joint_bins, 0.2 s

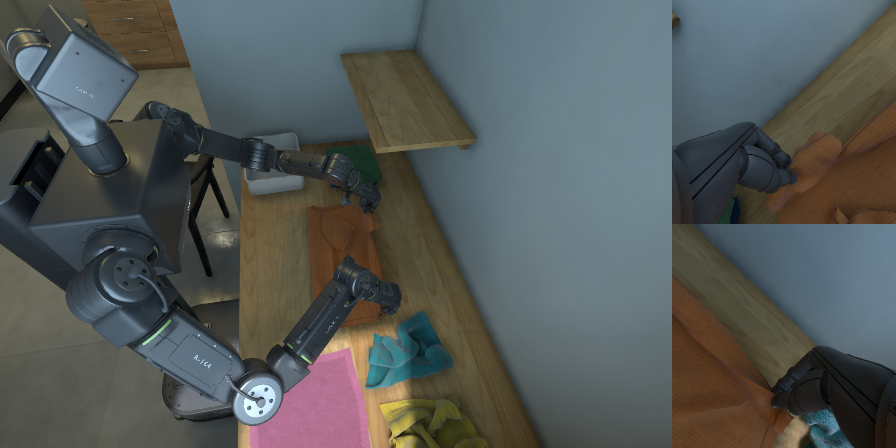R joints 36 30 -45 96 21 -74 43, 576 -152 43, 0 0 -100, 100 0 0, 0, tips 12 33 105, 18 42 106, 5 42 106, -11 38 102, -24 40 92. L joints 41 25 -42 94 21 -80 41, 596 137 81, 0 0 -100, -100 -1 0, 0, tips 12 -33 105, 18 -44 106, 4 -42 107, -10 -38 103, -23 -40 92. Torso joints 711. Base. Camera 371 -509 864, 12 61 -78, 99 -17 2

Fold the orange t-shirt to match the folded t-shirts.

124 131 128 135 127 125 130 0 128 128 128 128 128 128 128 128 128 128 128 128 128 128 128 127 143 114 148 133 126 147 0 128 128 128 128 128 128 128 128 128 128 128 128 128 128 128 129 128 128 128
